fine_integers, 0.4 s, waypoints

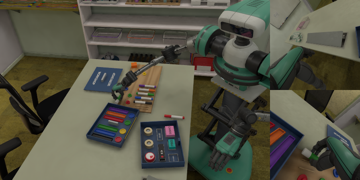R 526 -537 33, 1 -1 -100, 51 -86 1, 17, tips 15 31 124, 24 63 125, 6 63 126, -10 40 62, -21 40 56. L 552 294 246, 1 0 -100, -100 0 -1, 96, tips 15 12 123, 21 -106 124, 4 -106 125, -13 -107 122, -28 -104 102. Base. Camera 1216 642 1196, -45 -63 -63, -78 62 -6
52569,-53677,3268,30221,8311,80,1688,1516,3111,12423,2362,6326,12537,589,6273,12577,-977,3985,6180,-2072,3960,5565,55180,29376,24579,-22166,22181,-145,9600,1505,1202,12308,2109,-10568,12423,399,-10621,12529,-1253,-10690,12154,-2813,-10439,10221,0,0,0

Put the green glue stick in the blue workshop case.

52564,-51554,8421,30072,8810,106,195,1651,4574,11981,2261,5581,12344,549,5427,12275,-969,4074,5760,-2077,3961,5332,55166,29376,24593,-22166,22180,-146,9600,1505,1202,12307,2109,-10567,12423,399,-10621,12530,-1253,-10690,12154,-2813,-10439,10221,7,-1,2
